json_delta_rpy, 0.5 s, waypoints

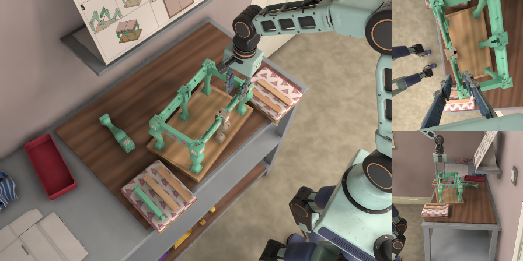R 497 -63 1006, 1 1 -100, 100 -1 1, 34. Base. Camera 200 617 1966, 28 -44 -85, -82 -57 2

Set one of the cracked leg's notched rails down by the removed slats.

{"arm": {"position": {"x": -0.4, "y": -2.5, "z": -40.0}, "rotation": {"roll": -0.2, "pitch": 0.4, "yaw": -0.2}}, "base": {"forward": -0.1, "left": 0.0, "turn_left": 0.0}}
